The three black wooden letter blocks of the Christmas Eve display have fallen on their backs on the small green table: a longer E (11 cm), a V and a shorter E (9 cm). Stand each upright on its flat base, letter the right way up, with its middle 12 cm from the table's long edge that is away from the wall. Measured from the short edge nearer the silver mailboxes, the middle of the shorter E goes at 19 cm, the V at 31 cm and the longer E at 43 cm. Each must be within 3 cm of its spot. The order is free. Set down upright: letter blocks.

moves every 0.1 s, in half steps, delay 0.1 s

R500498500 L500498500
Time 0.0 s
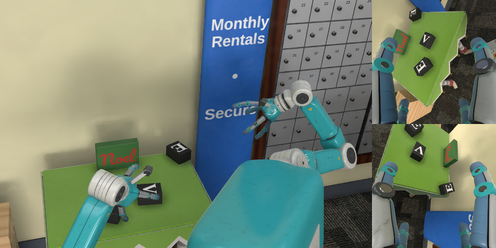C532 R557713599423563513518502598126t500427623i572500623m500572623r428500623e641737585 L464712500517567572597500477126t500573623i573500623m500427623r427500623e434730419

Ri502500499r498500499
Ri509500496r491500496
R503498499i512500494r488500494
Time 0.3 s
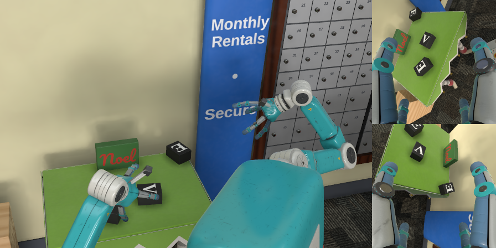C532 R557713599423563513518502598126t500427623i573500623m500572623r427500623e641737585 L464712500517567572597500477126t500573623i573500623m500427623r427500623e434731419

Ri519500488r481500488
Ri515500490r485500490
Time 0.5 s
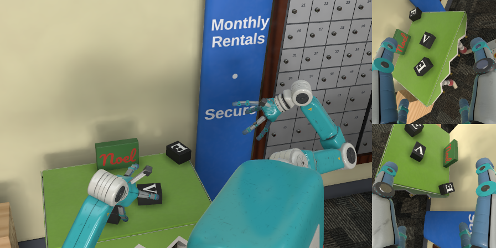C532 R557713599423563513518502598126t500427623i584500618m500572623r416500618e641737585 L464712500517567572597500477126t500573623i573500623m500427623r427500623e434731419

Ri511500492r489500492
Ri506500495r494500495
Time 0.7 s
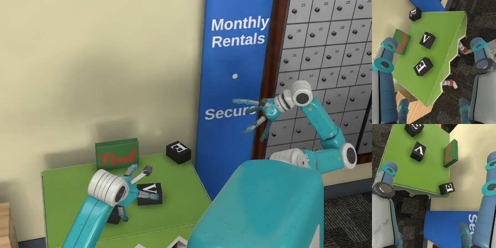C532 R557713599423563513518502598126t500427623i593500611m500572623r407500611e641737585 L464712500517567572597500477126t500573623i573500623m500427623r427500623e434731419

hold
Rt500501500m500499500
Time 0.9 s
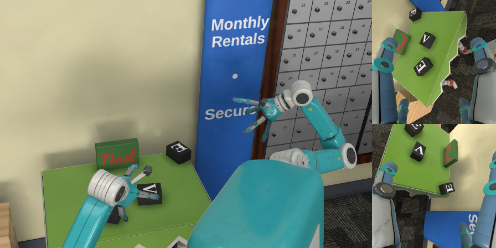C532 R557713599423563513518502598126t500427623i595500609m500572623r405500609e641737585 L464712500517567572597500477126t500573623i573500623m500427623r427500623e434731419

R494504500t500509500m500491500
R485514501497498501500t500512500m500488500
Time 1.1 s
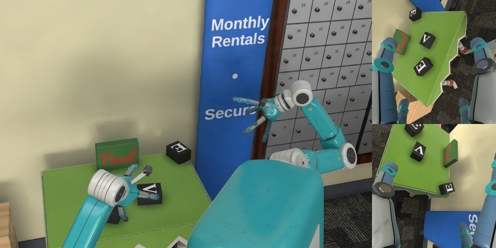C532 R557713599423563513518502598126t500430623i596500609m500570624r404500609e641737585 L464712500517567572597500477126t500573623i573500623m500427623r427500623e434731419

R470534502491496501500t500511500m500489500
R452554505489494501500t500508499m500490499
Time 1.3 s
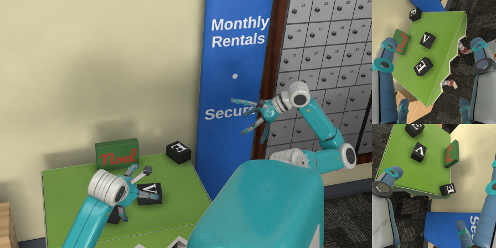C532 R555716599423563511517504598112t500437624i596500609m500562624r404500609e640738585 L464712500517567572597500477126t500573623i573500623m500427623r427500623e434731419

R437570506485494501500t500506500m500489500
R428582505482492502500t500505500m500490500
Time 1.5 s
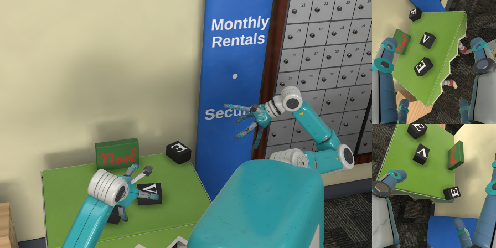C532 R547725600423563504514511598099t500443623i596500609m500555623r404500609e638741585 L464712500517567572597500477126t500573623i573500623m500427623r427500623e434731419

R420582504483492500500t500506500m500495500
R414576504484492499500t500507500m500496500
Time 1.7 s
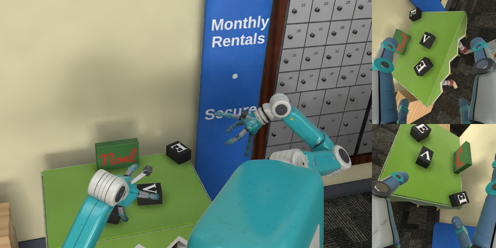C532 R538734600422563497511517598091t500446623i596500609m500550623r404500609e635744587 L464712500517567572597500477126t500573623i573500623m500427623r427500623e434731419

R407562500482492496500t500500501m500493500
R398548497483492494500t500511500i496500503m500476497r504500503
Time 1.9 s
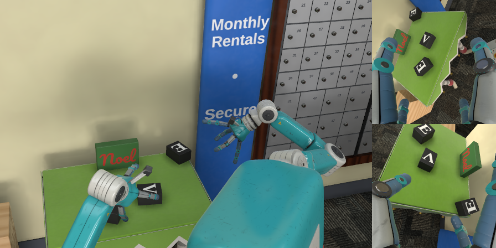C532 R531740600423563492508522597086t500449623i596500609m500549623r404500609e633744589 L464712500517567572597500477126t500573623i573500623m500427623r427500623e434730419

R390536494484492492500t500502500i501500500m500500499r499500500
R384528494482492490500t500501499m500502500
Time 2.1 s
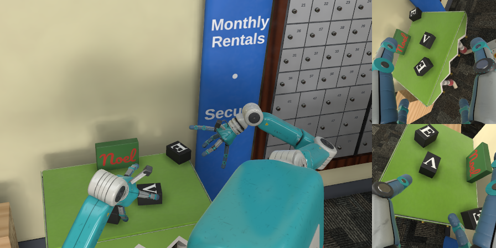C532 R520745599425565485506528596071t500453624i594500610m500537623r406500610e627741596 L464712500517567572597500477126t500573623i573500623m500427623r427500623e434730419

R386522493483494488500t500497500m500512501
R394518493485494488500t500499500
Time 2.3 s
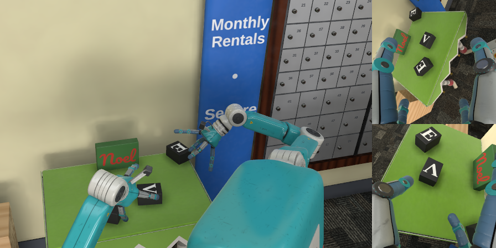C532 R504749598429567477504536593079t500452623i596500608m500544623r404500608e611734609 L464712500517567572597500477126t500573623i573500623m500427623r427500623e434730419

R400510489487496487500
R405502480489498483500e379500532
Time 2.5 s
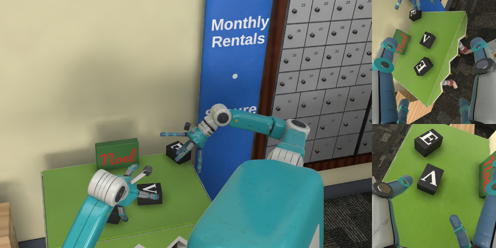C532 R493751596433569472504540591083t500451624i597500608m500548623r403500608e599731614 L464712500517567572597500477126t500573623i573500623m500427623r427500623e434730419

R408492473491498478500e368516520
R414482462495498473500e357504510 L503496499
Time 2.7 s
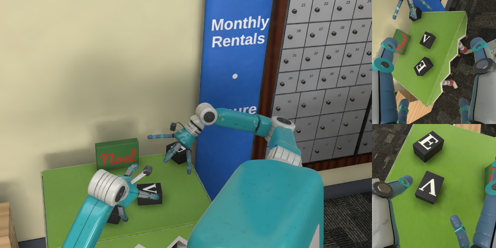C532 R486751594438572470505543590083t500451624i597500608m500548623r403500608e592732615 L464712500517567572597500477126t500573623i573500623m500427623r427500623e434730419

R418472451498500468500e351484502
R416464444500502462500
